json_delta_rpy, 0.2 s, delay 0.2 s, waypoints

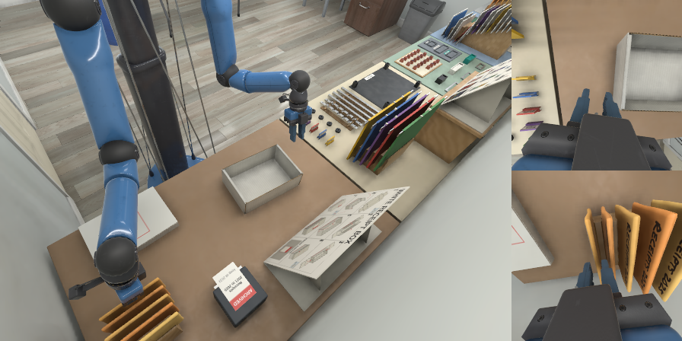R 534 -508 142, -3 -20 -98, 99 -11 0, 19. L 485 262 132, 28 -11 -95, -36 -93 0, 28. Base. Camera 833 -425 914, -36 46 -81, 72 69 7

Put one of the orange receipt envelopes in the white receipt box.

{"right": {"position": {"x": 1.9, "y": -2.6, "z": -36.8}, "rotation": {"roll": 0.0, "pitch": 0.0, "yaw": -0.4}}, "left": {"position": {"x": 1.0, "y": 0.0, "z": -0.6}, "rotation": {"roll": -0.1, "pitch": 0.2, "yaw": -0.1}}, "base": {"forward": -0.6, "left": 0.1, "turn_left": 0.0}}
